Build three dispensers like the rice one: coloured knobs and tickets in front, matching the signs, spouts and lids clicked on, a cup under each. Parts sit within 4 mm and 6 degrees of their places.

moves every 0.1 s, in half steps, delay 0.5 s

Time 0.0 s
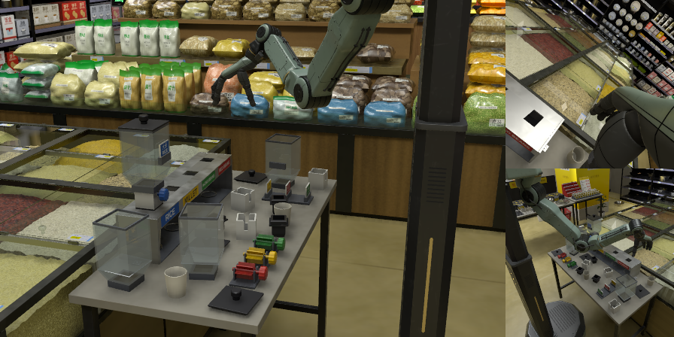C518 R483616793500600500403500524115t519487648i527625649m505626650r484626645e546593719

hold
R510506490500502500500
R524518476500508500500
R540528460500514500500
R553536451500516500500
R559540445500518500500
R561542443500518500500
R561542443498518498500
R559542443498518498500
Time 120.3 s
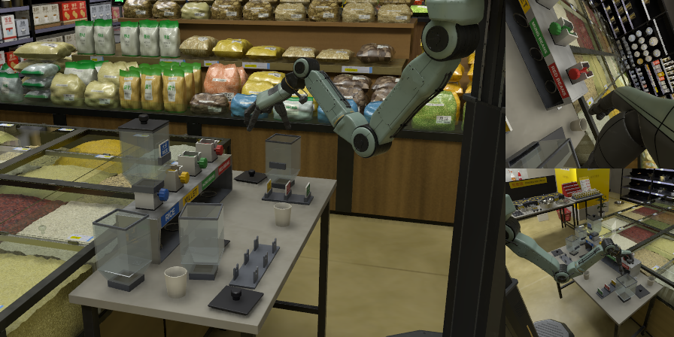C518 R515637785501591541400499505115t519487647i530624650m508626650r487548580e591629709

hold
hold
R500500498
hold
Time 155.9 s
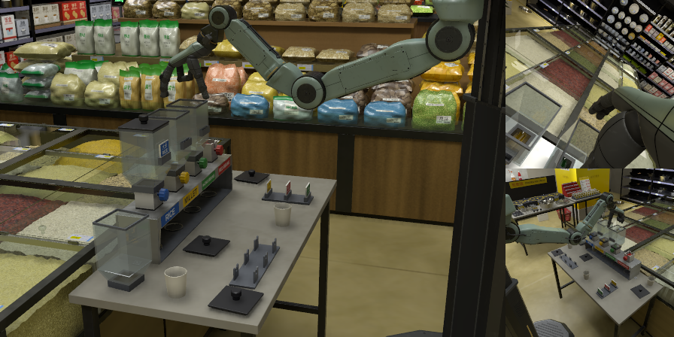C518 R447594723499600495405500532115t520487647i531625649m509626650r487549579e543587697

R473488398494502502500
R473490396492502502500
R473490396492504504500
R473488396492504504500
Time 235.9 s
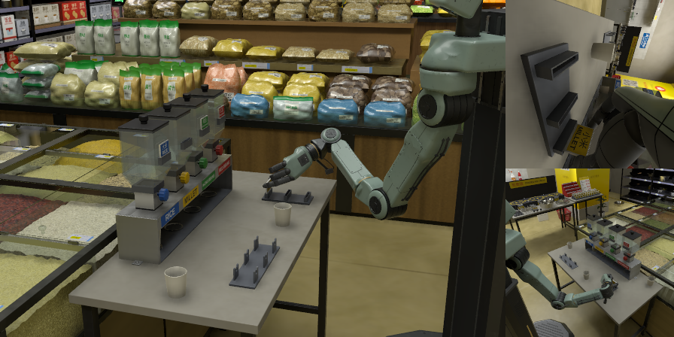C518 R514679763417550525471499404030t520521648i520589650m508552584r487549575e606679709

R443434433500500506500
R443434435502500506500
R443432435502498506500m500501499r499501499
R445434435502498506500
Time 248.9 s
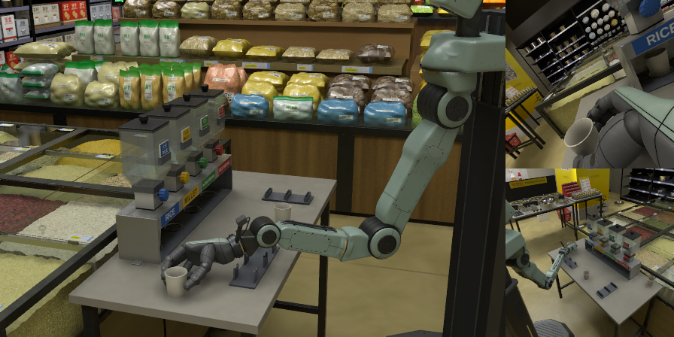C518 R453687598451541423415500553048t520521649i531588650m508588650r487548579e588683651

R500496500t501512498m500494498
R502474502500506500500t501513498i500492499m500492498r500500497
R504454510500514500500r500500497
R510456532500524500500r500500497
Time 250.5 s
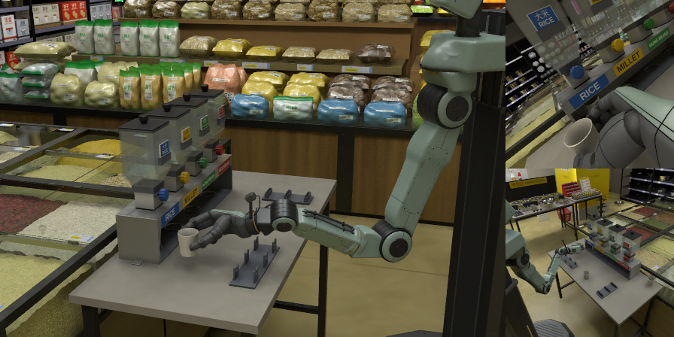C518 R458676635417541461457500590044t520523649i531587650m508586650r487551568e597687653

R513512590502540500500
R511520588502540500500
R511526586500538500500
R509528576500534498500
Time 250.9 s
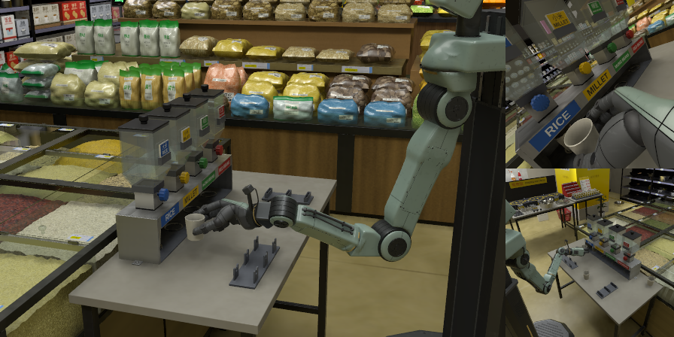C518 R461674656409540486485500599044t520523649i531587650m508586650r487552567e596687654

R507526560500526498500
R504516534500514500500
R502506510500506500500
hold
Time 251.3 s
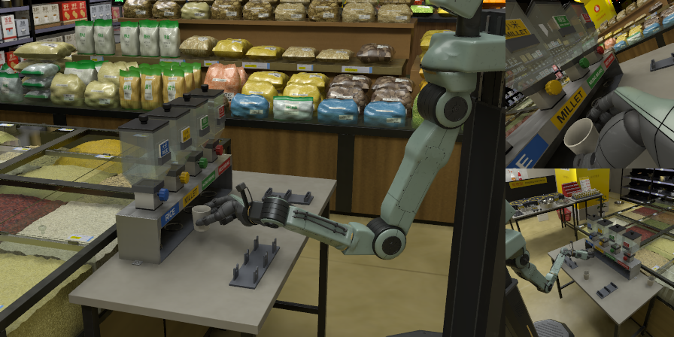C518 R464677676409540513514500599044t520523649i531587650m508586650r487552567e593686655

hold
R468504512500500498500
R436508523
R418508529500500498500
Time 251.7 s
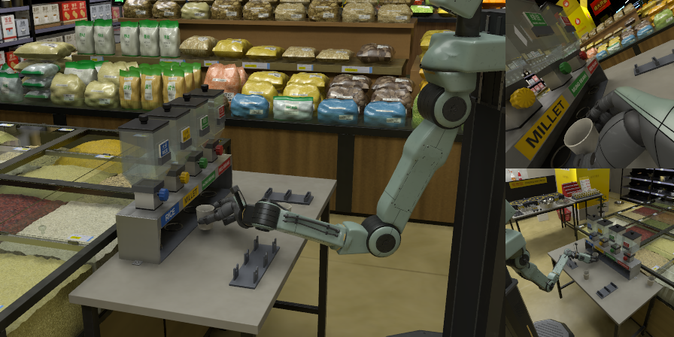C518 R465682688412540527529500596044t520523649i531587650m508586650r487552567e590685656

R418508529
R430504525498500498500
R446504517
R462502512
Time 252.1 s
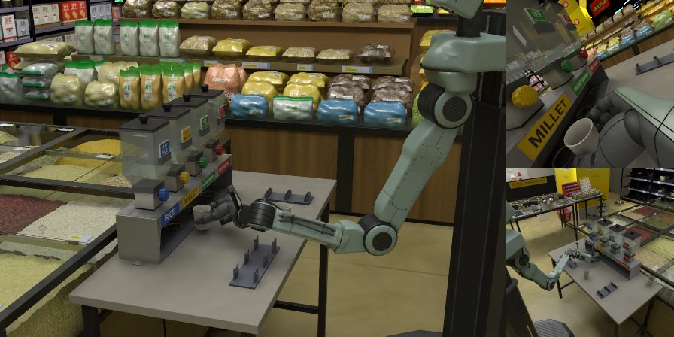C518 R461682689413541527530500595044t520523649i531587650m508586650r487552567e587684656

R474502508
R486502504
R496504500
R500504500
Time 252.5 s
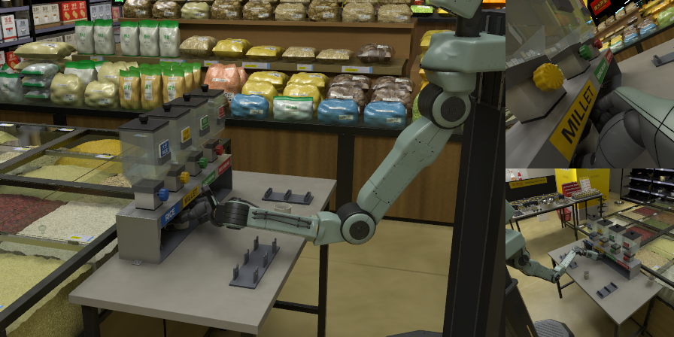C518 R444684695414542528530500595044t520523649i531587650m508586650r487552567e572675657

R500506500
R500508500
R500508500
hold
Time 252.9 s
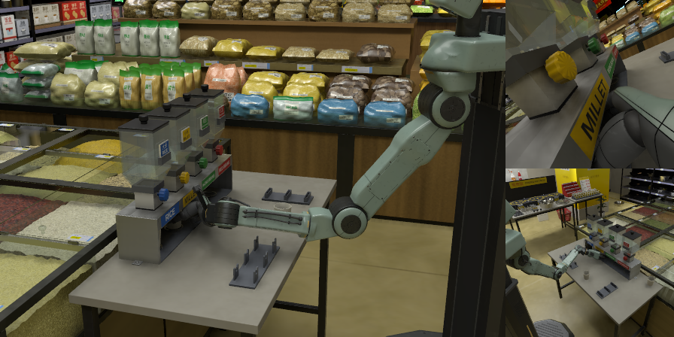C518 R439685696414542527530500595044t520523649i531587650m508586650r487552567e567671658

hold
Rt500510498i499494499m500495498
Rt500503500i500498500m500498500
Rt500499500i500501500m500501500
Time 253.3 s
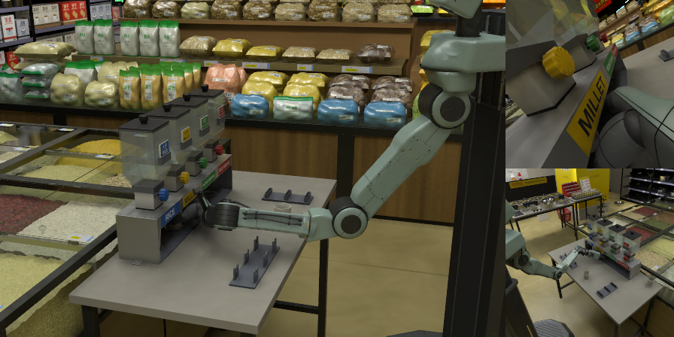C518 R439686696413542527530500595044t520523649i531587650m508586650r487552567e567671658

hold
Ri500501500m500501500
Rt500499500i500501500m500501500
Rt500497500i500503500m500503500
Rt500493500i500507500m500507500r500499503
Rt499492500i500509500m500510500r500499506
Rt499491500i499510500m500511500r500499506
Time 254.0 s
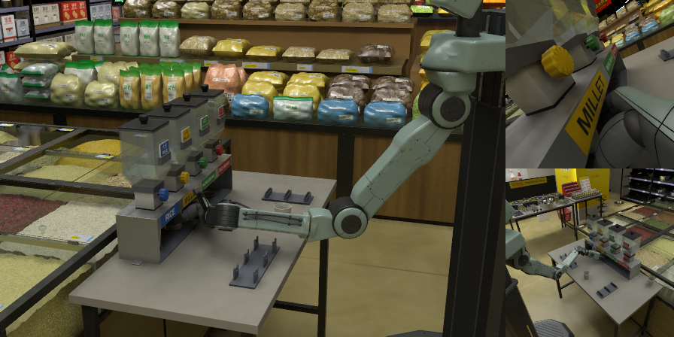C518 R439687696413542527530500595047t520521649i531588650m508587650r487552567e567671658

Ri499507500m500508500r500499507
Rr500499506
Rr500498505
hold
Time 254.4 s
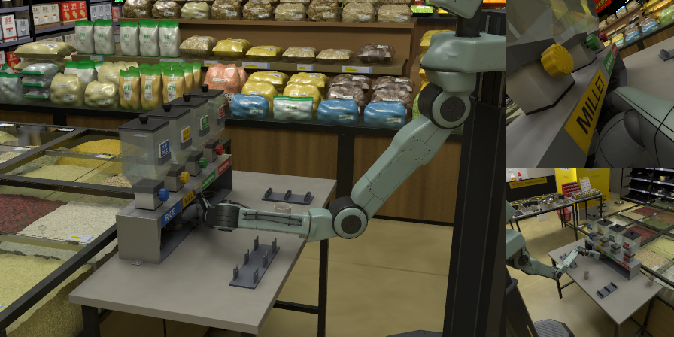C518 R439687696414542527530500595058t520517649i531594650m508593650r487551569e567671658

R506500498
R528498490
R554498483
R576496475
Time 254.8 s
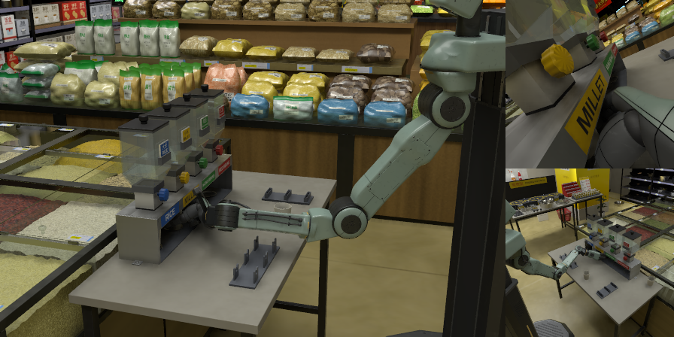C518 R439687696414542527530500595074t519510649i530602650m508602650r487549578e567671658

R588494473500498500500
R582490487500488500500
R572484501500478500500
R568478511500476502500
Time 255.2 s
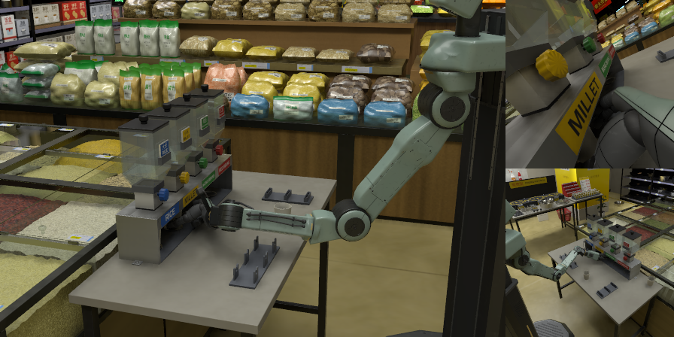C518 R443686695414543527530500595074t519509649i530602650m508603650r487548579e569673658

R570470521500474502500
R570462529500472500500
R574458535502470500500
R578460535502470500500
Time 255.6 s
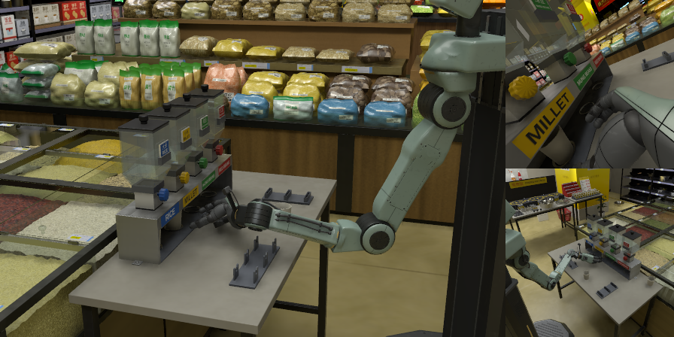C518 R461685691412543521524500597074t519509649i530602650m508603650r487548579e586683658

R578466533500470502500
R572472529500472502500
R568478527500474500500
R564484525500476500500
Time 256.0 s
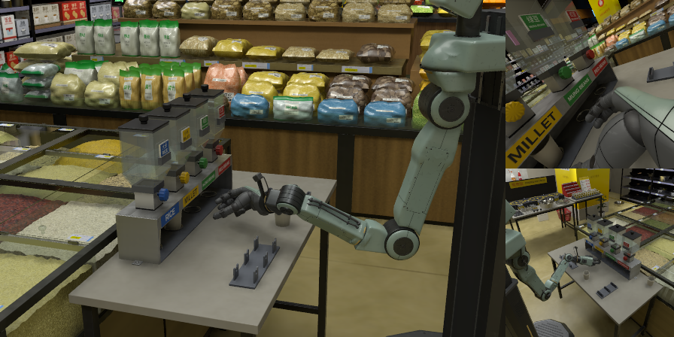C518 R476677695410543502503500600074t519509649i530602650m508603650r487548579e606690663

R560490525500476500500
R560494523500476502500
R560498523498476502500
R560502523498478500500
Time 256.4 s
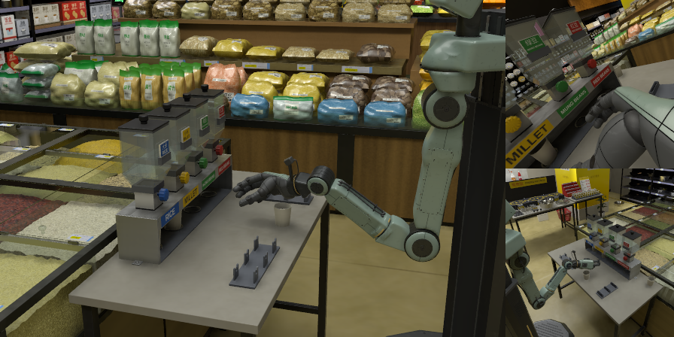C518 R493670701411543482481500598074t519509649i530602650m508603650r487548579e623693665

R560504523500476500500
R560510523500476500500
R560514523500476500500
R560518523500474500500
